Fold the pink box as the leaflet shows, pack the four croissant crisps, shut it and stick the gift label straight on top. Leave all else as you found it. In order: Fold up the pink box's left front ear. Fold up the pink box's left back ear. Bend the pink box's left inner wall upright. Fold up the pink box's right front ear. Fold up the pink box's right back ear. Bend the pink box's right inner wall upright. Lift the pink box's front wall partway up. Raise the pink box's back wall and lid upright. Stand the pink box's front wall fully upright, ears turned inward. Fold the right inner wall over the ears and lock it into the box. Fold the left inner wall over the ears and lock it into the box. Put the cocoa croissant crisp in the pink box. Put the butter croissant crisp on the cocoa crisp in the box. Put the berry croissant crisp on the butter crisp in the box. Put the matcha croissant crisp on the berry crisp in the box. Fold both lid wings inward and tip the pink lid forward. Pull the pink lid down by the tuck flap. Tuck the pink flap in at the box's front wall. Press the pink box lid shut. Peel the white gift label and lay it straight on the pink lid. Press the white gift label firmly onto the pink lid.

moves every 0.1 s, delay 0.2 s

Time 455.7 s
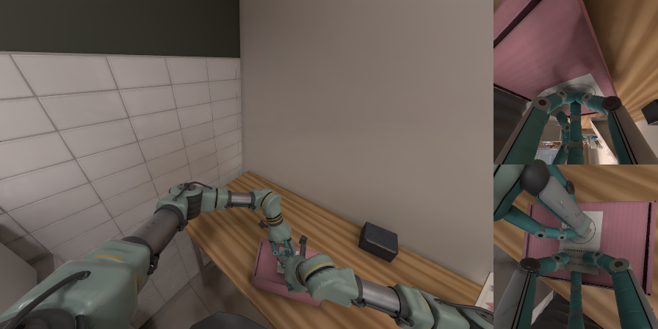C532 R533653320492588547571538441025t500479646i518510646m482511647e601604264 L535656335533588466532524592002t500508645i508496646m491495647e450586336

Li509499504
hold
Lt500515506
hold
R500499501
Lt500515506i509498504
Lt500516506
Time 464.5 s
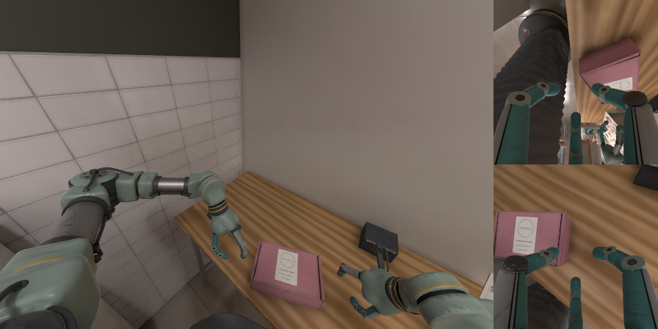C532 R574637302492588547572538442060t500462646i533519647m467519647e632584228 L488632326532589468530523593052t500534647i530483646m470483646e402568327

L556520492512486516500t500498500i498501500m502501500
L555520493512486516500t500486496i484509494m516509494
L554520493512486516500t500504503i504497504m496497504
L554521493512487516500t500494498i492505497m508504497
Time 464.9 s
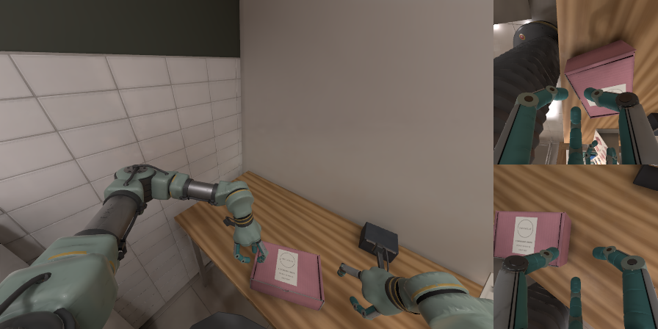C532 R574637302492588547572538442060t500462646i533519647m467519647e631584228 L504639324519597482513515598025t500521644i517490643m483490643e424570336

L553526490510490512500t500507503i508495504m492496504
L551530489506493508500m494497502
L535527490
L518520494
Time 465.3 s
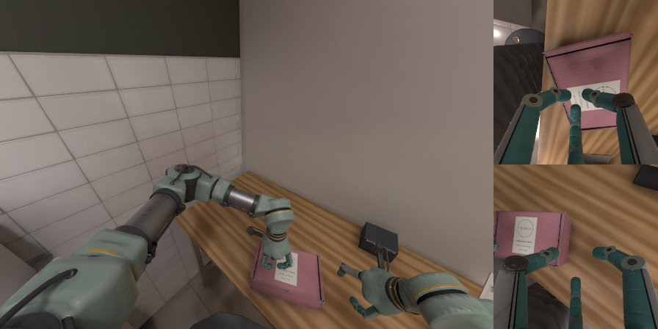C532 R574637302492588547572538442060t500462646i533519647m467519647e631584228 L520646323504600495498505600019t500519644i514492644m485491644e454571338

L503513498501500499500
L498510499
L498507500
hold
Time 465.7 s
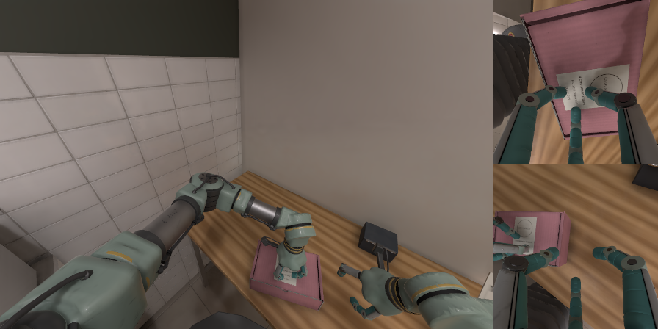C532 R573637302492588547572538442060t500462646i533519647m467519647e630584228 L531655320499600499493501600034t500525647i521487647m479488646e465577336

hold
hold
hold
hold
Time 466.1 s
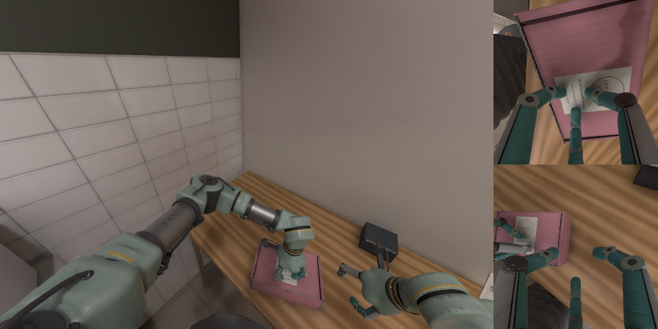C532 R574637302492588547572538442060t500462646i533519647m467519647e631584228 L531657320500600500493500600033t500524646i521487647m478488646e465578336

L499492499
L497484499t500506501i504498500m496498501
L489472501t500515500i511494500m489493500
L476465502t500513500i511494500
L461466506t500508500
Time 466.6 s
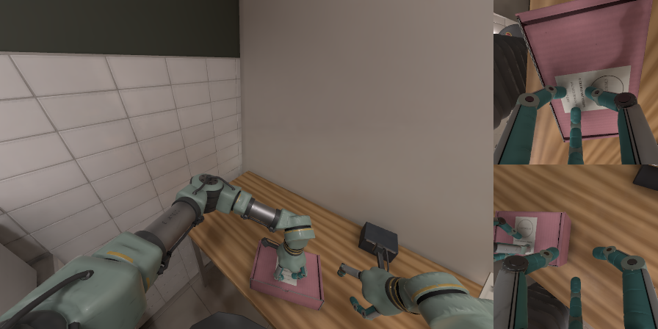C532 R574637302492588547572538442060t500462646i533519647m467519647e631584228 L531655320500600500493500600035t500526647i522487647m478487646e465577336

L449471507
L442476508
L440477509
L440478509
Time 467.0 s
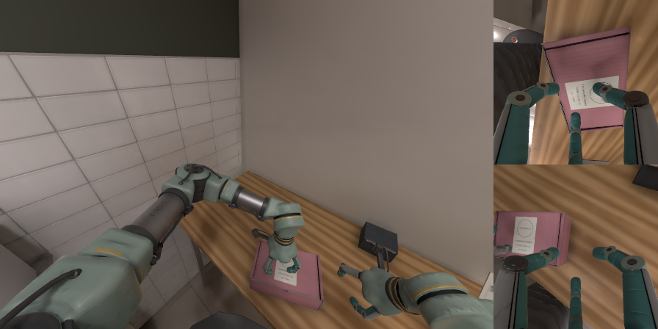C532 R574637302492588547572538442060t500462646i533519647m467519647e631584228 L521645322500600500494500600059t500538647i532481647m468481646e454570339

L441478509e441477495
L441478508e442477491
L445478508e444480488
L461484505
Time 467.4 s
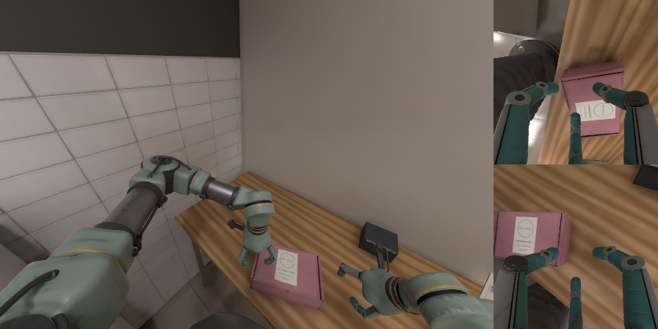C532 R574637302492588547572538442060t500462646i533519647m467519647e631584228 L501638325501600500494500600060t500538647i533481647m468481646e434563339

L479491502
hold
hold
hold
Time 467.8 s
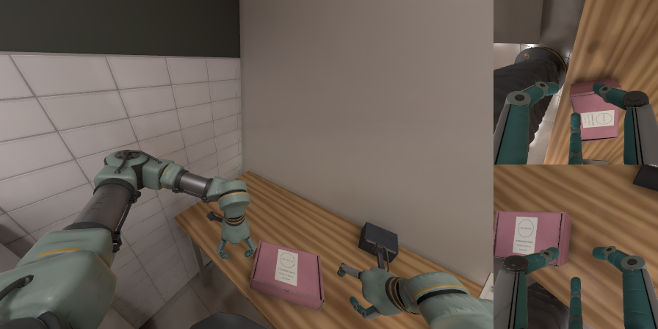C532 R574637302492588547572538442060t500462646i533519647m467519647e632584228 L488632328501600500493500600060t500538647i533481647m468481646e419558335

L500499499
hold
hold
hold
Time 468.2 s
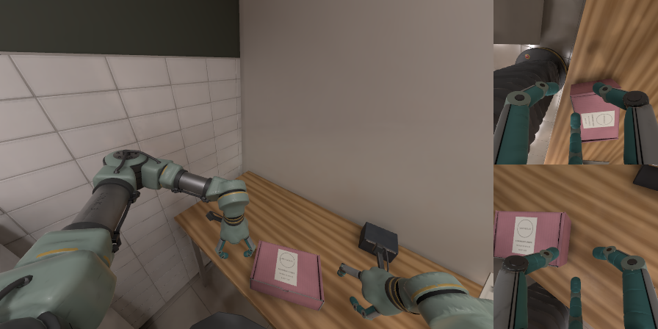C532 R574638302492588547572538442060t500462646i533519647m467519647e631584228 L487632328500600500494500600060t500538647i533481647m468481646e418558335

hold
hold
hold
hold
